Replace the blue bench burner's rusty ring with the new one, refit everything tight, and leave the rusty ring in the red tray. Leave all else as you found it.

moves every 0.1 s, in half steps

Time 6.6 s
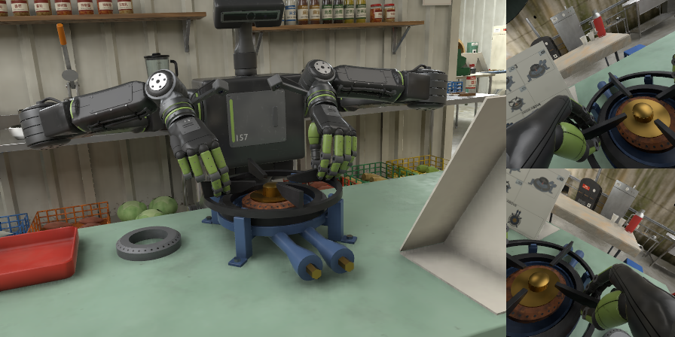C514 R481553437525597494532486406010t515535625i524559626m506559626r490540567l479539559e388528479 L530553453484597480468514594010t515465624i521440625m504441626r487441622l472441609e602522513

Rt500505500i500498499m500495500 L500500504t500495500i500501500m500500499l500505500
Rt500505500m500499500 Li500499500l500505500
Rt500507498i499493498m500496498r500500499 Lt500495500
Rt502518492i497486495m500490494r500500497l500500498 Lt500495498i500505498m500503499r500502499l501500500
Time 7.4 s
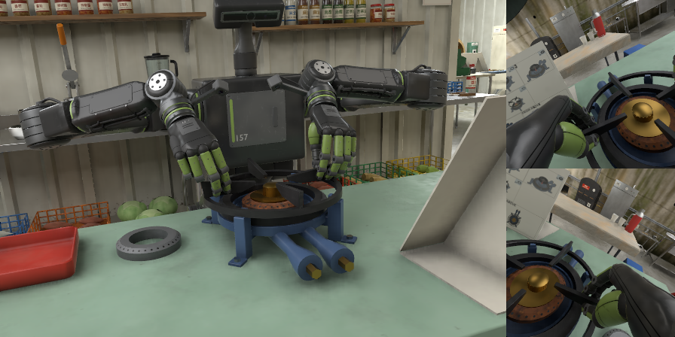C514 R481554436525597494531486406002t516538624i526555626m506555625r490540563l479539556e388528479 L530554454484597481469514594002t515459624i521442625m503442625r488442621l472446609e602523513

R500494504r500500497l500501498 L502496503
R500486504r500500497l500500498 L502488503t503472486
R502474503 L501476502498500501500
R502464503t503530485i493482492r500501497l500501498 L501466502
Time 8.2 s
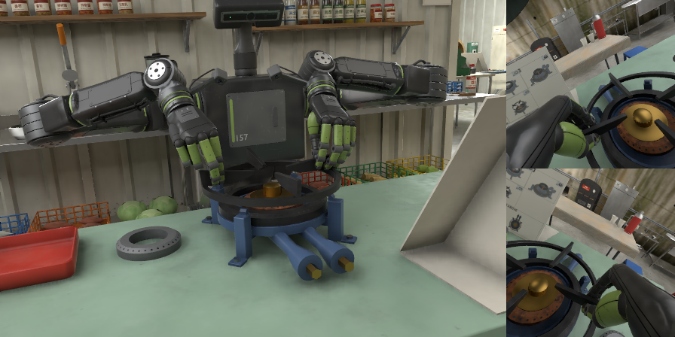C514 R481548437525597494532486406002t515538624i517555625m506555625r490541557l479541552e388526478 L530549454483597480469514594002t515459624i522442625m503442625r488442621l472446609e602520513

L504492503
R502492503i503481492r500502499 L505492504
R511486508 L515488510
R526478513498502501500 L528480517
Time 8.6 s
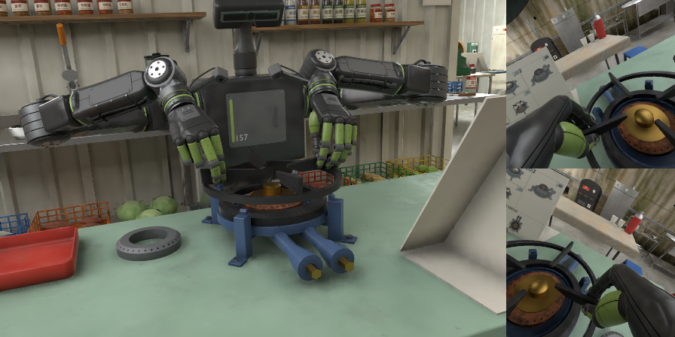C514 R482547437525597494532486406002t515538624i518555626m506555625r490543556l478541551e389526478 L531548454483597480469514594002t515459624i522442625m503442625r488442621l472446609e603520514

R550472527t503530485i501482492 L551472526
R572472538 L575472536499500498500
R593480547e582472445 L594480546
R605490551500500500500t503530485i503481492e598470445 L607490552499498498500
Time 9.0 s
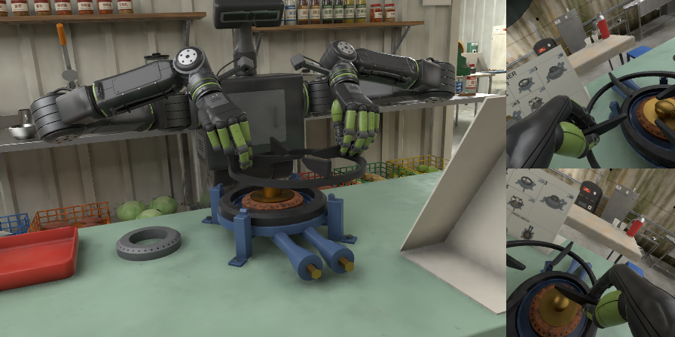C514 R496543444525597494531486406002t514538624i516555625m506555625r490543556l478541551e403521468 L545543461484597480469514594002t515459624i522442625m503442625r488442621l472446609e614520527

R609496556e611474449 L613496554
R609496556e620478456 L611498555
R609496556t501531485i496485494e626478466 L611498555
R606500553e626480480 L607500552
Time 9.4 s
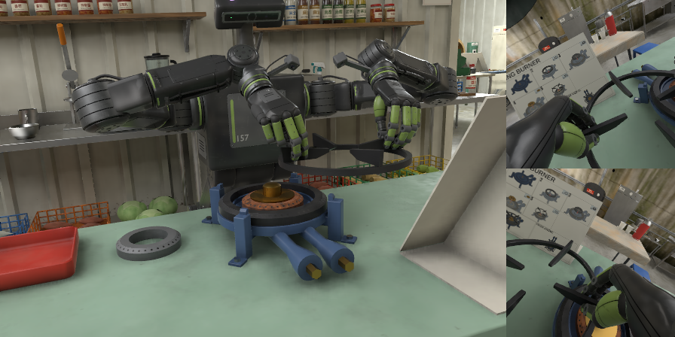C514 R520543455525597493531486406002t516538624i526555626m506555625r490543556l478541551e429516458 L570544472483596479469515594002t515460624i522443625m503442625r488442621l472446609e625524554

R596516549499498498500e611492490 L598514548501498497500
R582534543 L585532542
R557562532 L559560531
R533582518 L534580520
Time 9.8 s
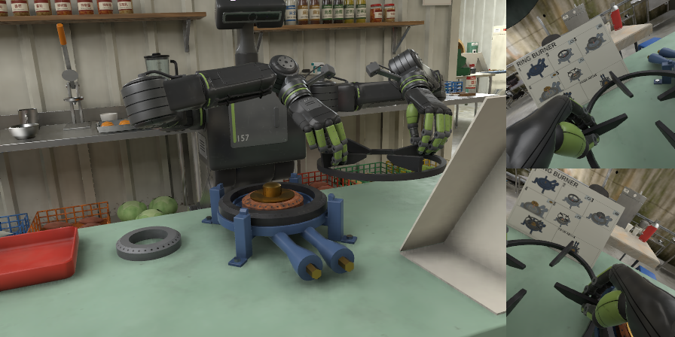C514 R539552464525597493531485406002t515538624i525555626m506555625r490543556l478541551e450517457 L589552481484596479468515594002t515460624i522443625m503442625r488442622l472446609e627528578

R515582510 L516580512
R507566508 L508564507
R504548507 L506546506
R501536506 L503534505
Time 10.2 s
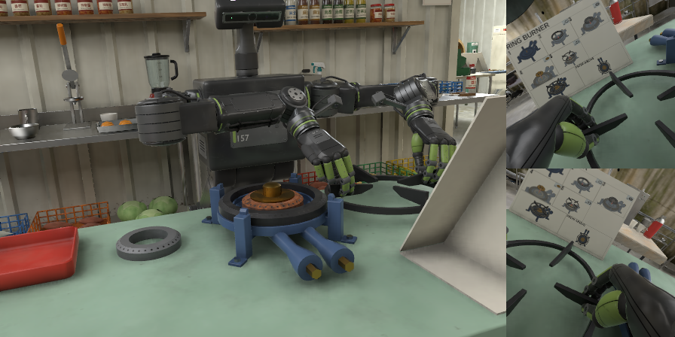C514 R542568465525597493531485406002t515538624i525555626m506555625r490543556l478541551e454526457 L592568482484596480468514594002t515460624i522443625m503442625r488442622l472446609e626531584

R497524504 L500522504
R497516502 L497514504
R496506500 L497504502
Rt502531485i495484493m499487494 L498500501
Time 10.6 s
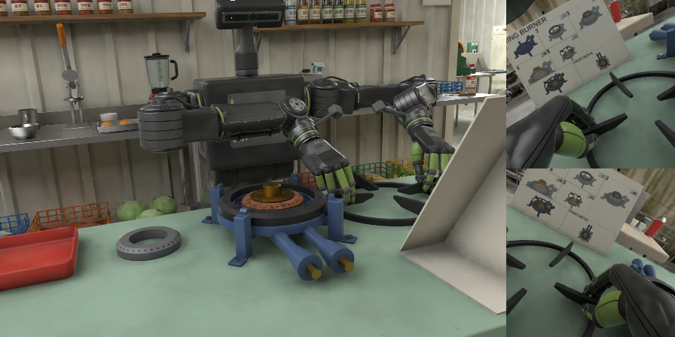C514 R543572465526596493531485406002t515538624i525555626m506555625r490543556l478541551e454528456 L592572483484596479468515594002t515459624i522443625m503442625r488442621l472446609e626531585

hold
hold
R497502502t501516494i498491497m501493497 L498502501500502500500t501485494i499509496m501505498r500502499
Rt501500500i501500500m501500500 L498500501t500501500i500501500m500501500r500501500
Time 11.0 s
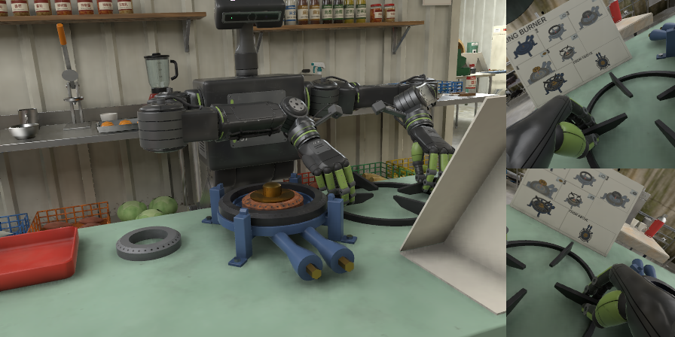C514 R543572465526596493531484406003t515538624i525555626m504555625r490543556l478541551e455528456 L592572483483596479469515594002t515460624i521442625m503442625r488442621l472446609e626531585

Rt500498500i500502500m501502500 Lt500502500i500498500m500498500r500498500l500498500
R498502501t500496500i500504500m500504500 L497502499502498499500t500504500i500496500m499496500r500495500l500495500
Rt499490500i500511500m500510500r500499502l500499502 Lt500512500i500490500m500489500r500489500l500485500
Rt499485499i499514498m500515499r500500504l500499504 Lt500517500i500488500m500488500r500488500
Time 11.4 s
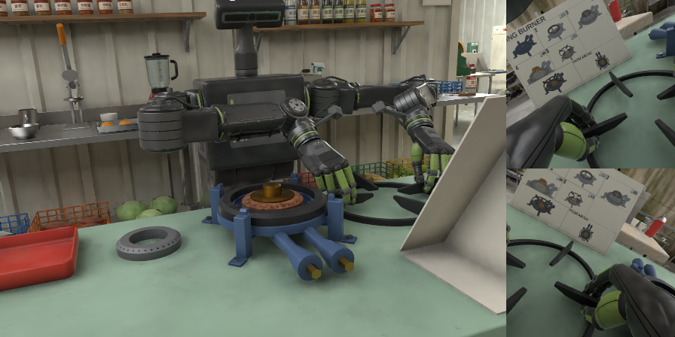C514 R543573465525596493531485406013t516533624i525561627m505560626r490543556l478541552e455529456 L592573483484597480468515594013t515465624i521437625m503437625r488438621l472439610e626531584

Rt499490500i498511499m501510500r500499503l500499503 Lt500512500i500492500m501493500r500490500
R497494499i499505499r500498506l501499505 L498496501t500505500r500491500l501494500
R497478499 L498486501r500498500
R496460500500502500500i500499500r500500503l501499504 L498472501r500502500
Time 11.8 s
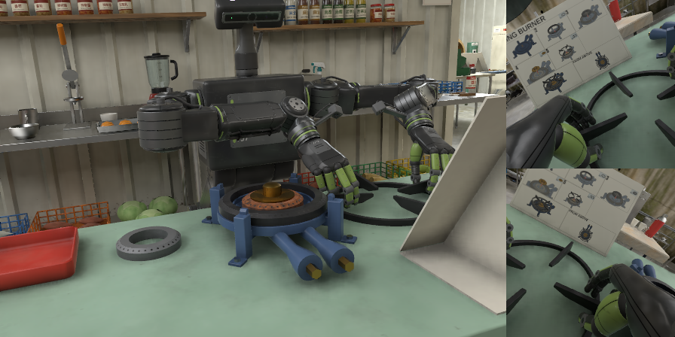C514 R543571465525597493532485406033t515523624i524571625m506570625r490540563l479540557e454528456 L592572483484597480468514594032t515477624i521429625m504430625r488426621l473428610e626531584

R493442499503512501500r500500502l500500502 L498456501
R489432497504526500500t500494500i500505500m500506500r500500502 L498446501
R481426490507552501500i500507500m500507500l500500501e536434514 L498452501
R473426485513578502500e548398528 L498466501
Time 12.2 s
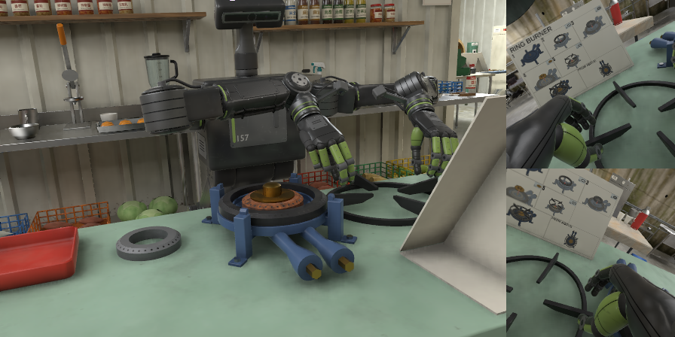C514 R540557464524597491511488401041t515519624i524575625m506575626r490541565l479539559e458518458 L592563483484597480468514594032t515477624i521429625m504430625r488429621l473427610e626530584

R472436486513590502500e551374545 L498482501
R473452485513592502500e549374559
R474472487513594502500e549394567
R476486486513594502500e552434556
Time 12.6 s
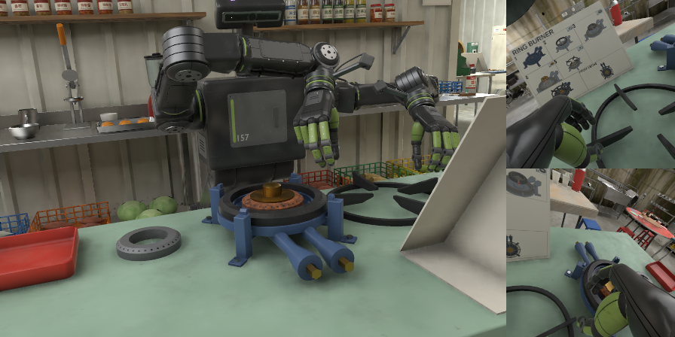C514 R534547461515598487445497416046t515517624i524577625m506577626r490541566l479539560e468493469 L592561483484597480468514594032t515477624i521429625m504430625r488429621l473427610e626530583

R479494487512592500500e549496523
R479498487513592499500e545516511
R479504487514592501500e542500522
R479500487513592502500e539482533
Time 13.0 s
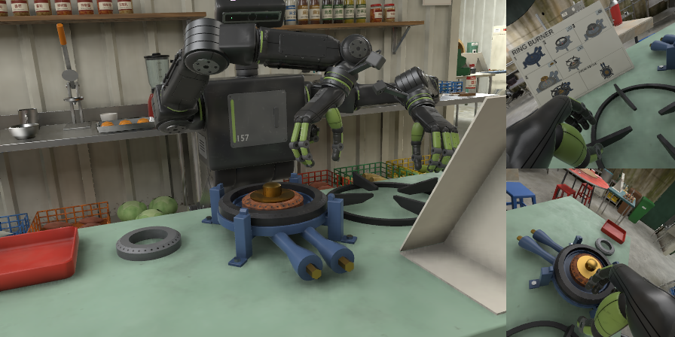C514 R530547458506599489404503471046t515517624i524577625m506577626r490541566l479539560e478491474 L592561482484597480468514594032t515477624i521429625m504430625r488429621l473427610e626530583

R478496489513592502500e537482534
R478498489512592500500e533490530
R477498488511590499500e527494524
R477498488511592499500e518500515
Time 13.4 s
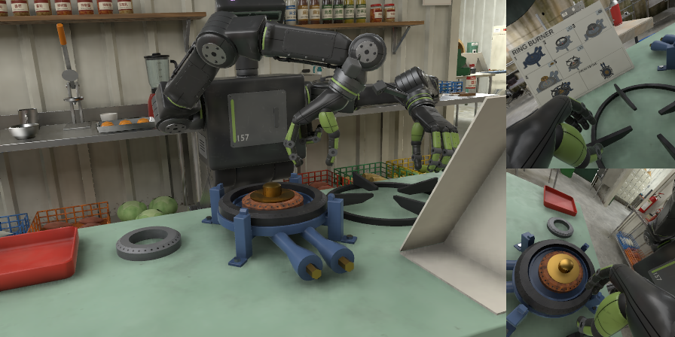C514 R526547456500600495408502540046t515517624i524577625m506577626r490541566l479539560e484488481 L592561483484597480468514594032t515477624i521429625m504430625r488429621l473427610e626530583

R478498489508592498500e494510490
R479498491505592497500e458520457
R476500490503592498500e426524438
R475500489502592499500e407526437
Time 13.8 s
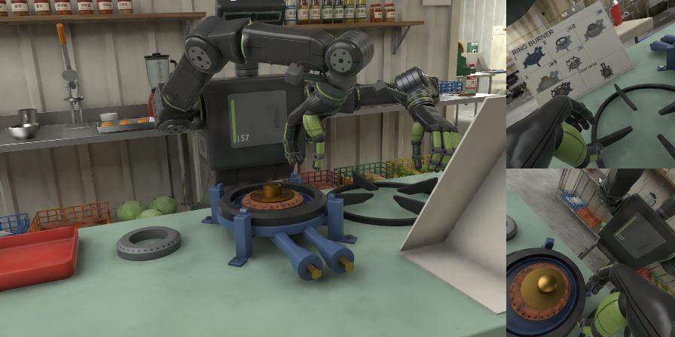C514 R522547453500600499455501589046t515517624i524577625m506577626r490541566l479539560e476492474 L592561483484597480468514594032t515477624i521429625m504430625r488429621l473427610e626530583

R476498490502594499500e396522446
R477496492502594499500e393512461
R477496492500594500500e391498478
R479496491499594498500
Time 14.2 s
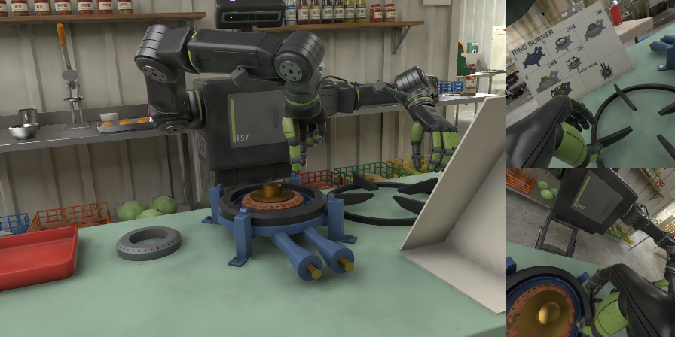C514 R517547451499600500524500597046t515517624i524577625m506577626r490541566l479539560e454494465 L592561483484597480468514594032t515477624i521429625m504430625r488429621l473427610e626530584

R478496489499592498500
R475498489499592498500
R474500490499592498500e404476524
R471500489499594498500e405486526
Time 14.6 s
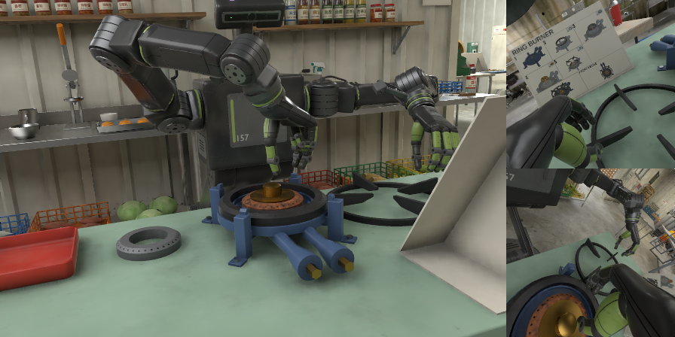C514 R512547448499600500581501559046t515517624i524577625m506577626r490541566l479539560e432488468 L592561483484597480468514594032t515477624i521429625m504430625r488429621l473427610e626530584

R469502485499592498500e414488530
R468504484499588498500e436472541
R473502488501572497500
R480500493499550498500
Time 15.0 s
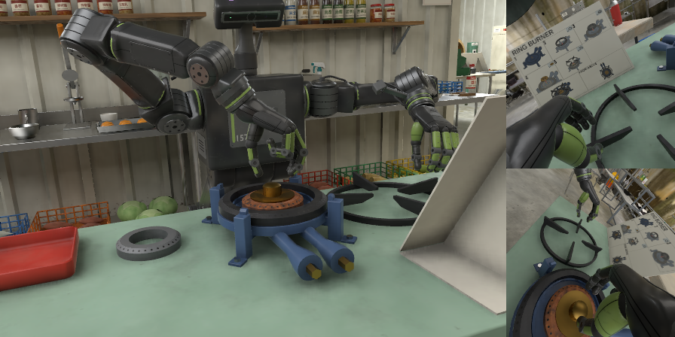C514 R506548445500600500600500499046t515517624i524577625m506577626r490541566l479539560e418483476 L592561483484597480468514594032t515477624i521429625m504430625r488429621l473427610e626530584

R489500497500526500500
hold
hold
hold
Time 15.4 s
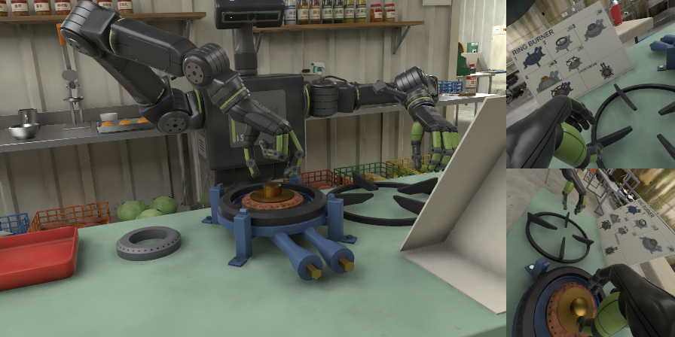C514 R505548445500600500599500487046t515517624i524577625m506577626r490541566l479539560e418480479 L592561483484597480468514594032t515477624i521429625m504430625r488429621l473427610e626530584

hold
hold
L496496500
R497500499
hold
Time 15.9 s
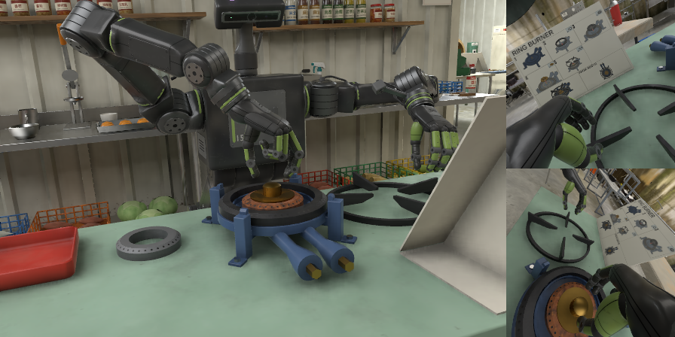C514 R505549445500600500599500488046t515517624i524577625m506577626r490541566l479539560e418480479 L592560483484597480468514594032t515477624i521429625m504430625r488429621l473427610e626530583

hold
hold
R498512501t501503500i500499500m500498500
R499526503t501509499i499496500m500496499r500500499l500500498
R499532503t500505500i500495500m500494500r500500501l501500500
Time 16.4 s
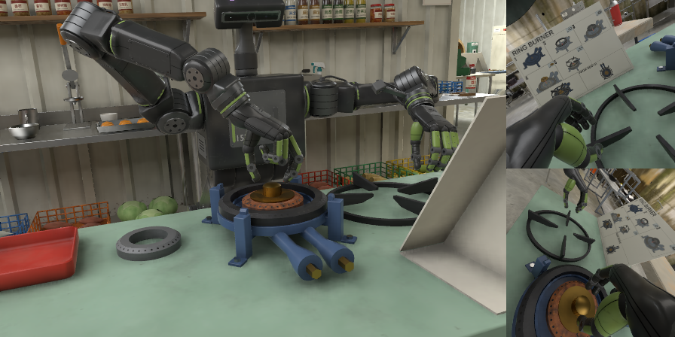C514 R505551445500600500599500487041t515520624i524576625m506575625r490541565l479539559e418481478 L592560483484597480468514594032t515477624i521429625m504430625r488429621l473427610e626530583

R499530503t500504500i500495500m500495500r500500501
R499518503t500502500i500495500m500495500l500500501
Rt500498500i500495500m500495500
Ri500495500m500495500
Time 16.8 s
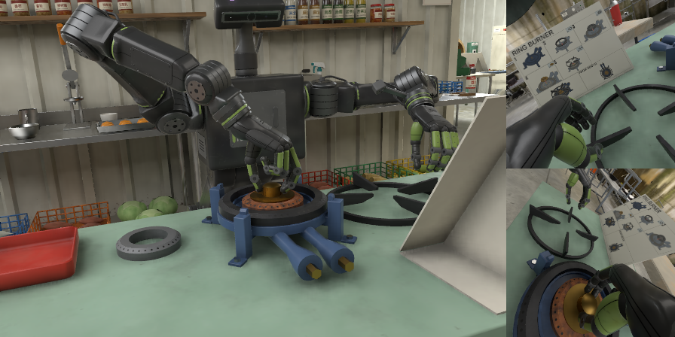C514 R505556445500600500599500487032t515523624i524569625m506569625r490541566l479539560e419482477 L592560483484597480468514594032t515477624i521429625m504430625r488429621l473427610e626530583

R498498501i500495500m500495500
Ri500495500m500499500
Ri500495500
Rt500501500i500499500m500499499
Rt501508499i499497499m500495498r500500499l500500499
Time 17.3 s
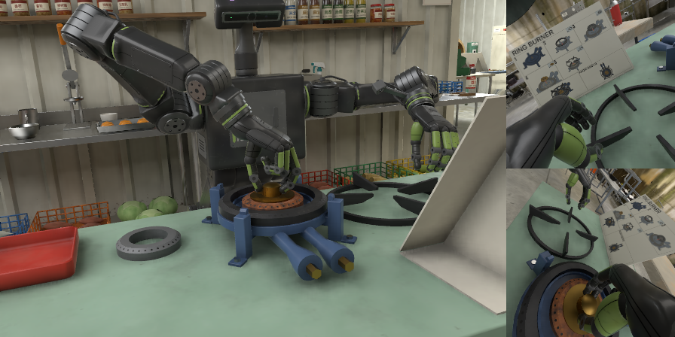C514 R506556445500600500599500487030t515521624i524564626m506567625r490541566l478539560e419482477 L592560483484597480468514594032t515477624i521429625m504430625r488429621l473427610e626530583

Rt501516497i499493498m500491497r500500497l501500497
R497498499500492500500t501520495i498491497m500489496
R498500501500452500500i499491497r500500497l501501497
R497500502498410501500t501519495i499490497m499489496r500500497l501500497
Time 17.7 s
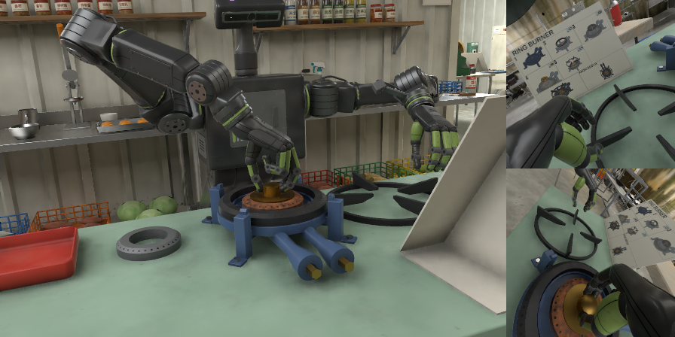C514 R506556445499600500600501503025t516524624i523563625m506565625r490540563l479539557e418487474 L592560483484597480468514594032t515477624i521429625m504430625r488429621l473427610e626530583

R497500502500388500500r500500497l500500498
R497500502501382502500t500519495r500500497l500500498
R498500501501384502500r500500497l500500498
R499500503500384500500 L498498501
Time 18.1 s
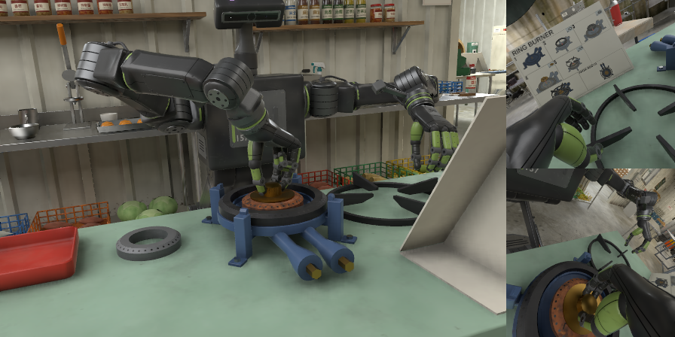C514 R505556445500600499564501577025t517524624i524563625m506564625r490540559l479540554e430501462 L592560482484597480468514594032t515477624i521429625m504430625r488429621l473427610e626530583

R497500504500384500500m500490497r500501497l500501498e605520482
R499502503501382502500
R499502503499382503500
R500502504498382501500t498520495r499501499l500501499e587490513
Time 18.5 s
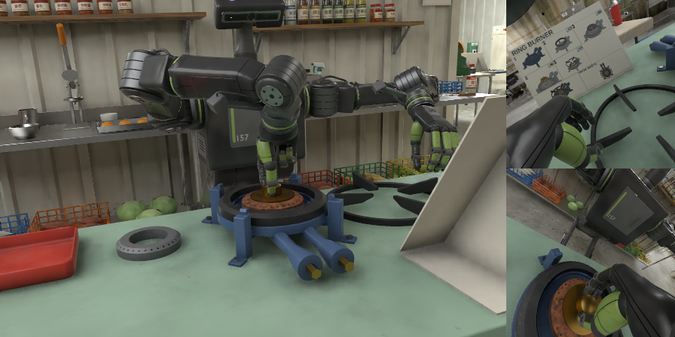C514 R504555445501600500482500598025t517524624i524562625m506564625r491541557l479541552e451505460 L592560482484597480468514594032t515477624i521429625m504430625r488429621l473427610e626530583

R500502504498382501500e581456530
R499500503497382504500e564446535
R500500504497380504500m500492497r500502499
R500500504498382501500e511466519
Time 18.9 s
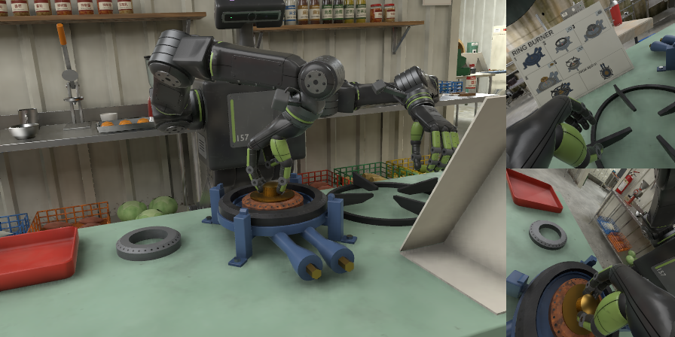C514 R504555445500600500413500549025t518523624i524562625m506563625r490542556l478541551e463496466 L592560482484597480468514594032t515477624i521429625m504430625r488429621l473427610e626530583

R500500504500382500500
R500500504500380500500t496520495
R500500504500382500500
R501500506498382501500e447472507
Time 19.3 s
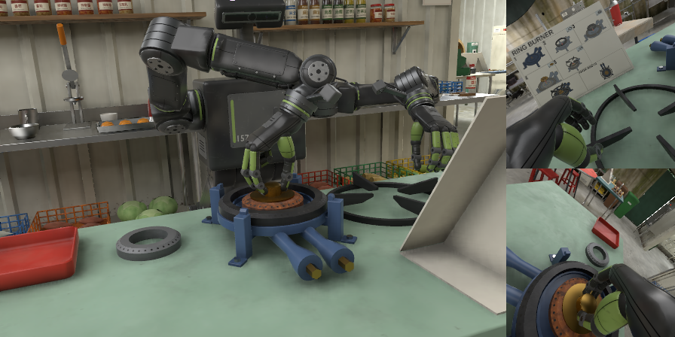C514 R504555444500600500406500465025t518524624i525563625m506564625r490543556l478541551e457490468 L592560482484597480468514594032t515477624i521429625m504430625r488429621l473427610e626530583

R501500506497382499500t495519494m500490496
R501498506499380498500
R499496507500380500500e402498500
R499494507500382500500
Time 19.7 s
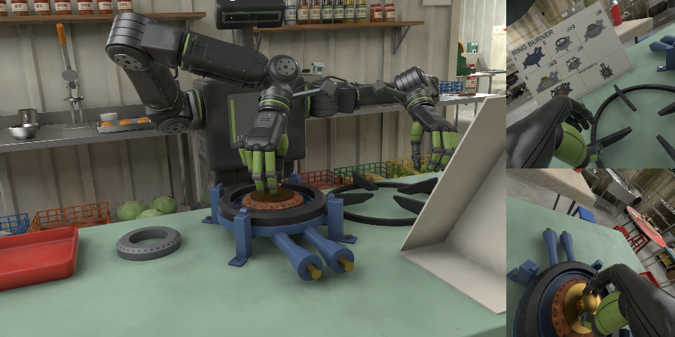C514 R505555444499600500467500405025t516525624i525564625m507566626r490543556l478541551e439488468 L592560482484597480468514594032t515477624i521429625m504430625r488429621l473427610e626530583

R499492507499382498500
R499490507499390498500
R497490506499430498500t499517495m499487495
hold
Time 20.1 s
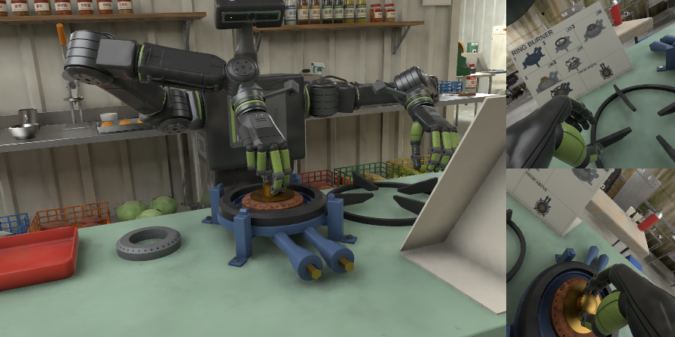C514 R505556444499600500538500407025t515525624i525564625m507566626r490543556l478541551e420494468 L592560482484597480468514594032t515477624i521429625m504430625r488429621l473427610e626530583

hold
hold
R497490504t499513497i498492498m499490497
Rt500504499i499497499m500497499
Rt500499500i500501500m500501500
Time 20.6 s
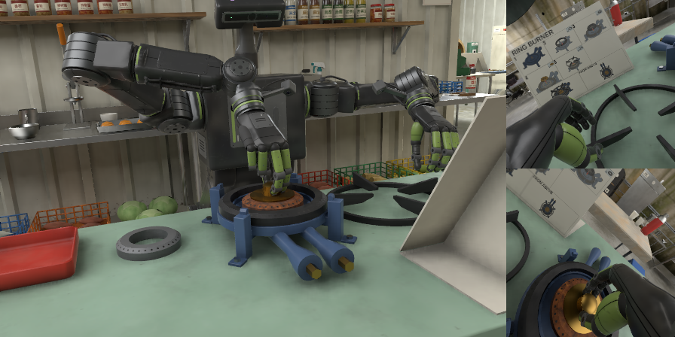C514 R505555444499600500540500408026t515525624i525564626m506566626r490543556l478541551e419495468 L592560482484597480468514594032t515477624i521429625m504430625r488429621l473427610e626530583

R497490504499508498500t500497500i500503500m500503500e506486506
R497492504501548497500t500495500i500504500m500504500e541468504
R497496502502590499500t500493500i499509499m500507499r500498504l500500503e585460500
R498500501501612502500t500497500i499509499m500506498r500499503l500499503
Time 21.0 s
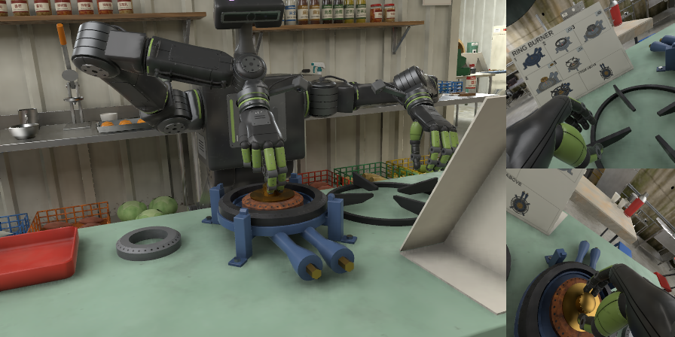C514 R505554444500600500506500400037t515520624i525570626m506572626r490543557l478541552e428489469 L591560482484597480468514594032t515477624i521429625m504430625r488429621l473427610e626530583

R498502501501616502500i499506499m500503499r500498507l501498506
R498500501500618500500i499501500r500499504l500499503e607488502
R496500500500618500500i500498500m500499500r500500504l500500503
R494500501498618501500r500500502l500500502
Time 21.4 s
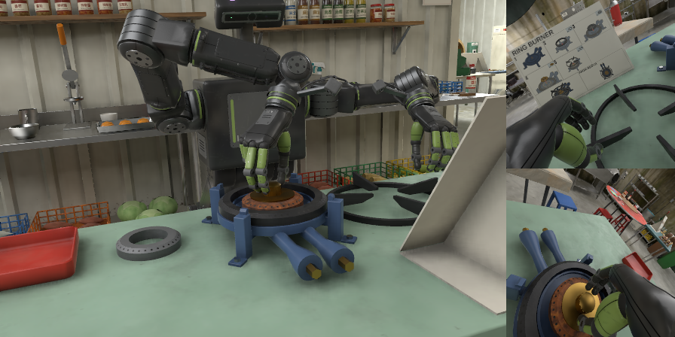C514 R505554444501600500427501432042t515519624i524575625m506575625r490541563l478540557e450487468 L592560482484597480468514594032t515477624i521429625m504430625r488429621l473427610e626530583

R497502502501616502500m500499500r500500502
R497500504501616502500e559524499
R497500502500616500500r500500502l501500501
R497498502500616500500r500499501e527526492
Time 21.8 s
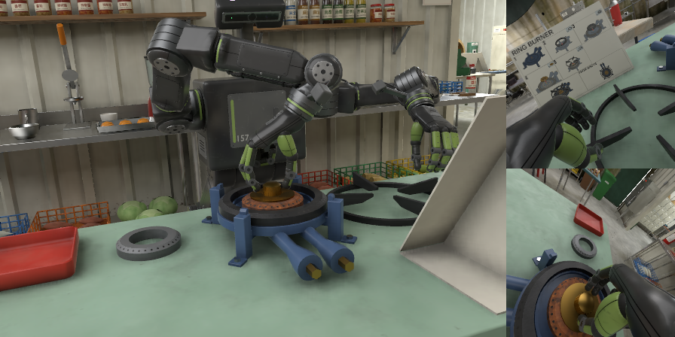C514 R505554445500600500401500512041t515519624i524574625m506574625r490541565l478540559e462492468 L592561482484597480468514594032t515477624i521429625m504430625r488429621l473427610e626530583

R497500502500616500500r500499501
R499500503500616500500l500499501e494520490
R497500502500616500500
R498498501499616498500
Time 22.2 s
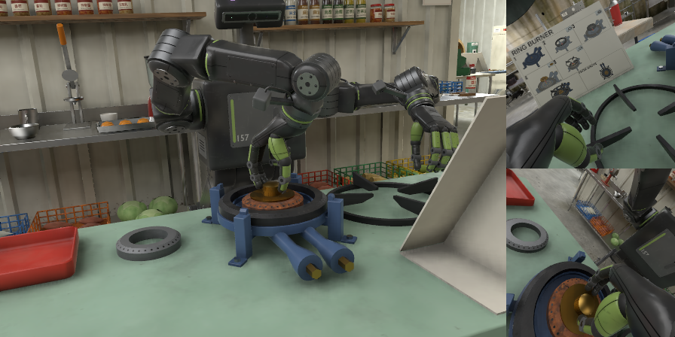C514 R505555445499600500446500584041t515519624i524574625m506574625r490540566l479539560e461497465 L592561482484597480468514594032t515477624i521429625m504430625r488429621l473427610e626530583

R498498501499616498500e427508484
R498496501499616498500
R498498501499616498500
R498498501499616498500e392486508
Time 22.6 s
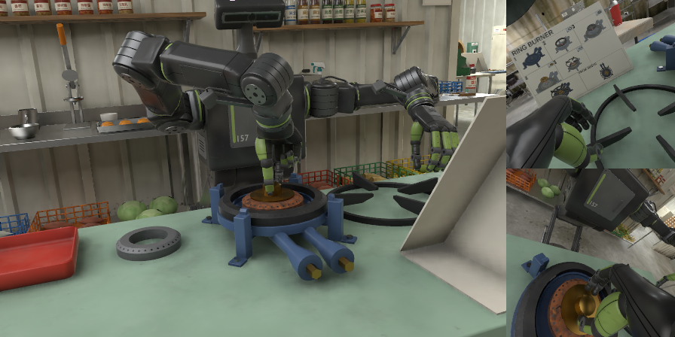C514 R505555445499600500529501596041t515519624i524574625m506574625r490540566l479539560e444496463 L592560482484597480468514594032t515477624i521429625m504430625r488429621l473427610e626530583

R498500501499618498500t500504500i500496500m500495500
R497498499498618497500e395480529
R498498501498616497500t500504500i500496500m500495500
R498498501498614497500t500503500i500496500m500495500
